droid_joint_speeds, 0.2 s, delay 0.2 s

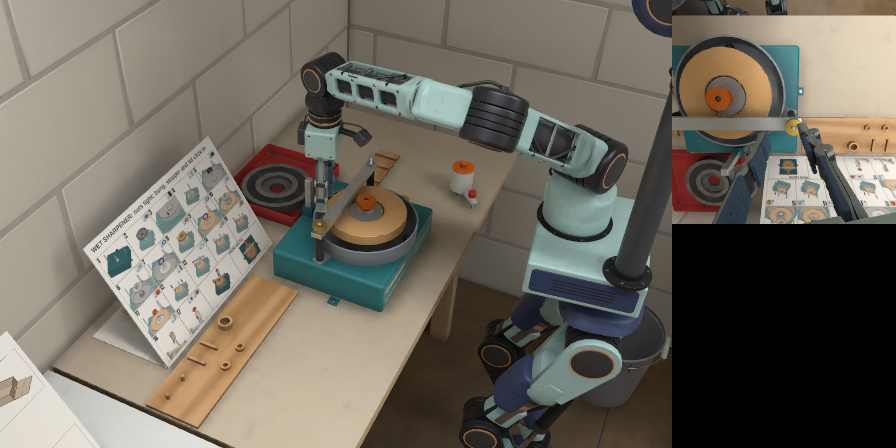R joints -63 55 -80 95 55 78 146, 523 123 1030, 1 -1 -100, -14 99 -1, 42. Torso joints 380. Base. Camera 90 1328 2032, 25 -72 -64, -95 -33 1

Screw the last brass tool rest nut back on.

[0.35, -0.46, 0.20, 0.33, -0.42, -0.34, -2.22, 0.69, 0.008, 0.000, 0.000, 0.00]
